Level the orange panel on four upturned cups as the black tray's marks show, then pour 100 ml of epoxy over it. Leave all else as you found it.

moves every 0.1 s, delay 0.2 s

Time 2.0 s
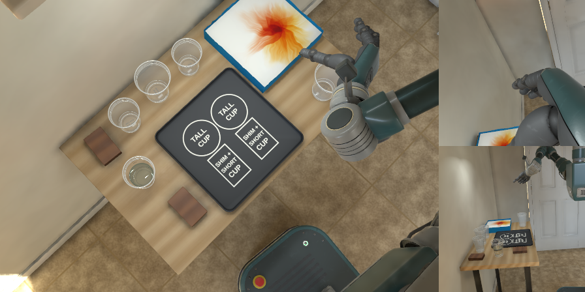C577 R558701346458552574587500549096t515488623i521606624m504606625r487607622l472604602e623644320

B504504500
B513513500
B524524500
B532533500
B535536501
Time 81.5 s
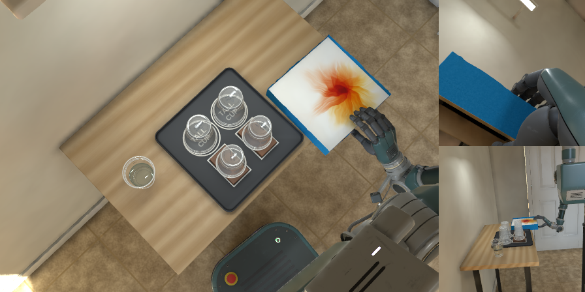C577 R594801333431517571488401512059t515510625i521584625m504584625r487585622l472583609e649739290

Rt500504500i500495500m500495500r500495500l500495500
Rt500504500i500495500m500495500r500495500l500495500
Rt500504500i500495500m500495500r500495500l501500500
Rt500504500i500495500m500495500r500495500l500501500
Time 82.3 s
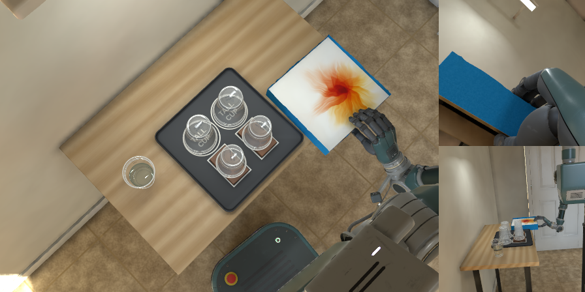C577 R594801333431517571488401512037t515519625i521572626m504571626r487571622l472578609e649739290

Rt502525494i500488497m500494498l500498500
Rt504541485i499480494m500490496r501494498l500497500
R499496499t505544482i499478493m501488496r501493498l500497500
R499488500t505544481i499477492m501487495l500497500
R497476501l500497500
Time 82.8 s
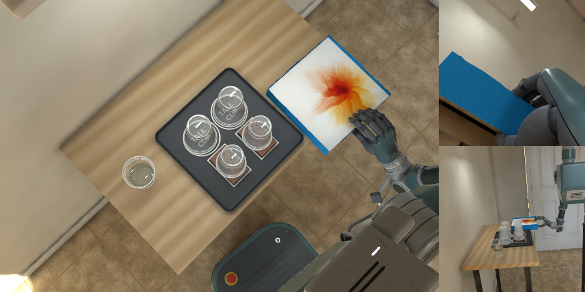C577 R594801333431517571488402512033t515521624i520569625m504569625r487569622l472577609e650739290

R495467502l501497500
R492461502t502544481m500488496l501497500
R489459502
R486459503
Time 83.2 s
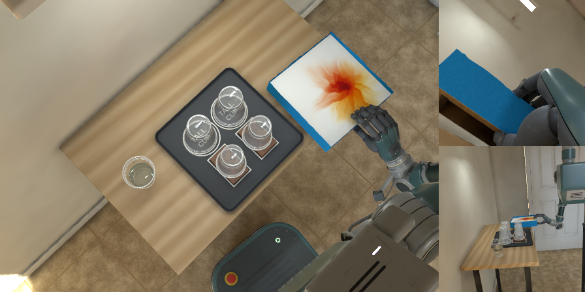C577 R593790334432518571487402513032t518521624i520569625m504568625r488567622l473574609e653727296

R484460503
R485466502
R488475501
R493485500
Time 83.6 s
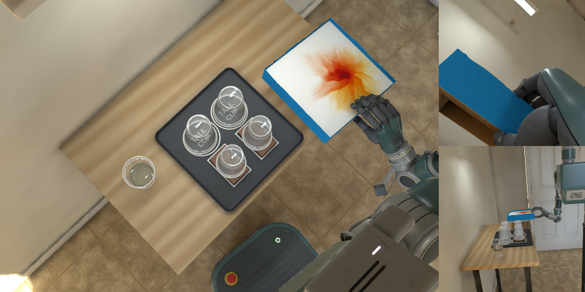C577 R587772336432519571487402513032t518521624i519569625m504568625r488566621l473573609e652713305

R497494500t500544481m501489496
hold
hold
hold
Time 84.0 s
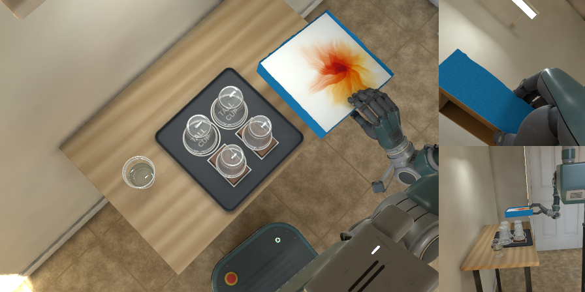C577 R585769336432518571487402513032t517521624i519569625m504568625r488566621l473573609e651710307

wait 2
R500499498502500501500
hold
Rt499544481
hold
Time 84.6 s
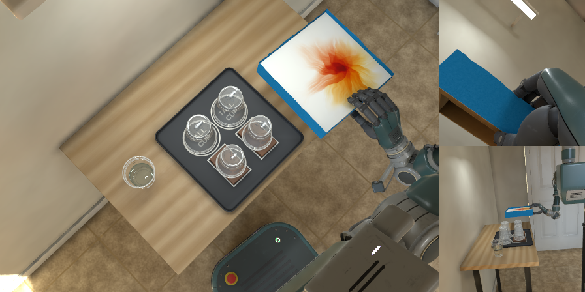C577 R585769336432517571488402512032t517521624i519569625m504568625r488566621l473573609e651710306

hold
R492495493
R483491486502499500500
R472488479503498499500
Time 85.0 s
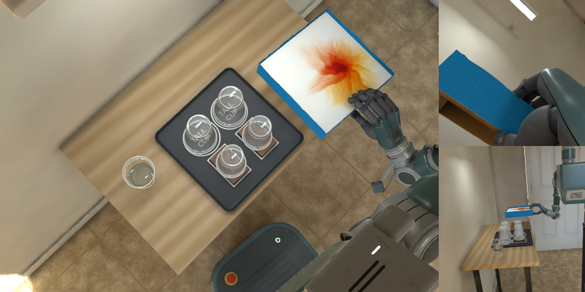C577 R585769336432517571488402512032t516521624i519569625m504568625r488567621l473573609e651710306

R464486474504498498500
R459488472503498499500
R457491472503498499500
R455494474503497500500
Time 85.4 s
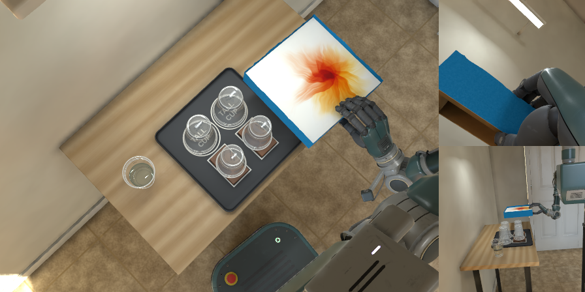C577 R570764325431517570485402509032t516521624i519569625m504568625r488567622l473574609e652713305

R454497474
R453500475501498500500
R452502475501498500500e491543481
R453503476t499544481i501478493l500498500
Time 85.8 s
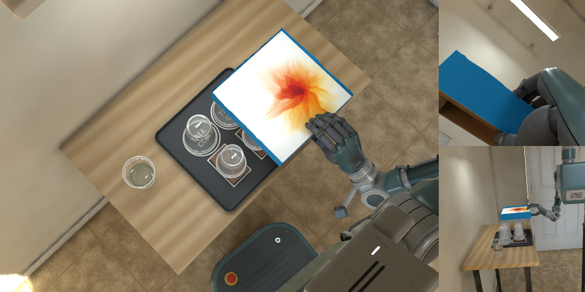C577 R551762315429517569484402507032t516521624i519569625m504568625r488567622l473574609e652728297

R454502477501498501500
R463502481501498500500
R474501486
R487501493
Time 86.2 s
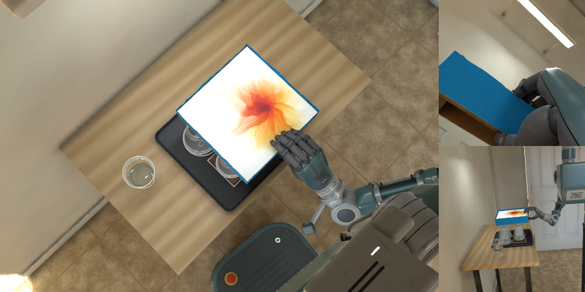C577 R533763306428517568483402506032t515521624i521568625m504568625r488567622l473574609e646745288

R496500497
hold
hold
R500505499500500502500
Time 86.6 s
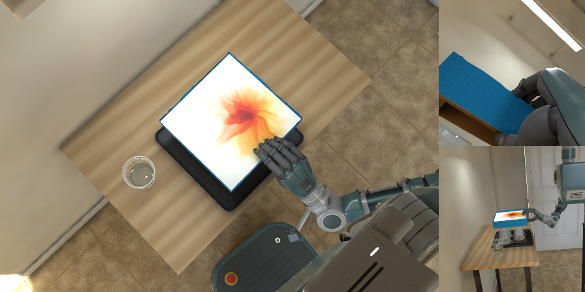C577 R530764305428517567483402506032t515521624i521568625m504568625r488567622l473575609e644748287

R500512500499501504500i500480494m500490497r500494498
R500517501498501504500
R501518501499501503500
R501519500
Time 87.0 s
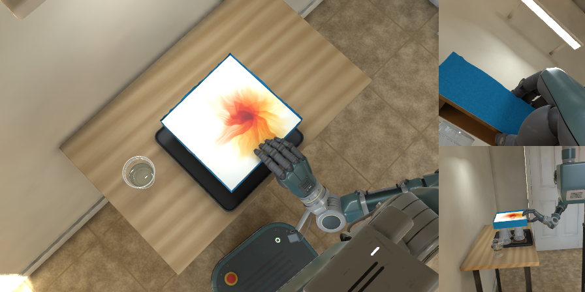C577 R530768305428516567486401509033t514521624i522568625m504568625r487567622l473575609e642751285

R500519499
R499516499
R499512499
R500508499
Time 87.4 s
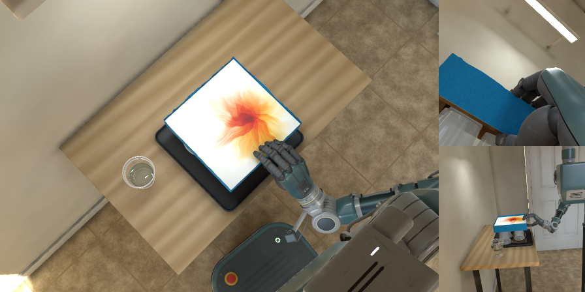C577 R530775305428516568487401509033t514520624i523568625m504568625r487567621l473575609e640754283

R500506499t502545481i498480494l499498500
hold
hold
hold
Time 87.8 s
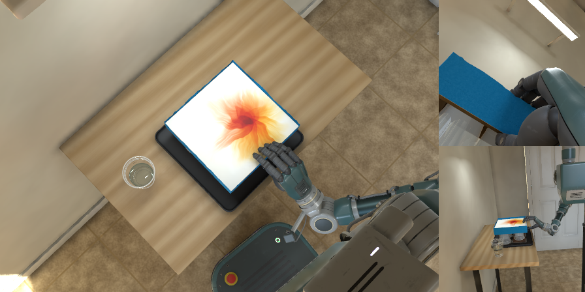C577 R530778305428515568487401509033t514521624i522568625m504568625r487567621l472575609e639755282

R499501500500500499500t500524493i499489497m501494498r500497499l500499500
R499500499t500499500i500499500m500499500r500499500l501500500
Ri500501500m500501500r500501500l500501500
R500499499500500500500t500499500i500502500m500502500r500502500l500502500
Rt500499500i500502500m500502500r500503500l499503500
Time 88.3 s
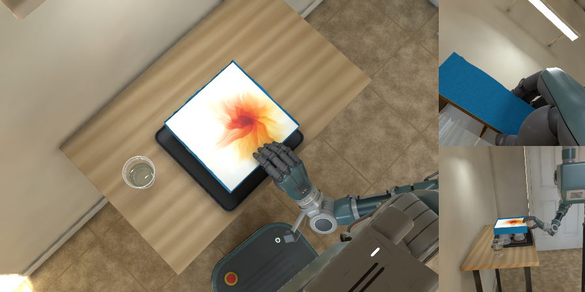C577 R530778305428516568487401509036t515518624i522569625m504569625r487568622l472575609e640755282

R499498500t500499500i500502500m500503500r500503500l500503500
Rt500494499i500508500m500508500r500509500l500508500
R499498499t500490499i500513500m500512500r501513500l500512500
R500498499t500487500i500517500m500516500r501515500l500514498
